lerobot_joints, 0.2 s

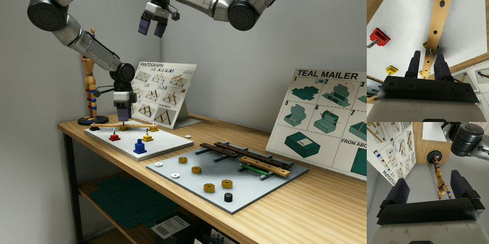R joints 53 -17 -57 73 39 -90 10, 494 237 396, 15 35 -93, -85 53 6, 94. L joints 37 52 -84 88 55 -54 -51, 395 343 74, 0 0 -100, 99 -12 0, 33. Torso joints 543. Camera -702 146 336, 97 -3 -25, -3 -100 -1
{"right_j1.pos": 53.5, "right_j2.pos": -16.5, "right_j3.pos": -57.4, "right_j4.pos": 72.7, "right_j5.pos": 39.1, "right_j6.pos": -90.3, "right_j7.pos": 10.3, "right_grip.pos": 100, "left_j1.pos": 37.5, "left_j2.pos": 51.7, "left_j3.pos": -84.3, "left_j4.pos": 87.9, "left_j5.pos": 54.6, "left_j6.pos": -54.5, "left_j7.pos": -50.9, "left_grip.pos": 35, "t1.pos": 543.0}

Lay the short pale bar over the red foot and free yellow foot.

{"right_j1.pos": 53.4, "right_j2.pos": -16.5, "right_j3.pos": -57.4, "right_j4.pos": 72.8, "right_j5.pos": 39.1, "right_j6.pos": -90.4, "right_j7.pos": 10.4, "right_grip.pos": 100, "left_j1.pos": 36.6, "left_j2.pos": 52.6, "left_j3.pos": -85.1, "left_j4.pos": 95.8, "left_j5.pos": 49.8, "left_j6.pos": -57.6, "left_j7.pos": -46.2, "left_grip.pos": 32, "t1.pos": 542.9}
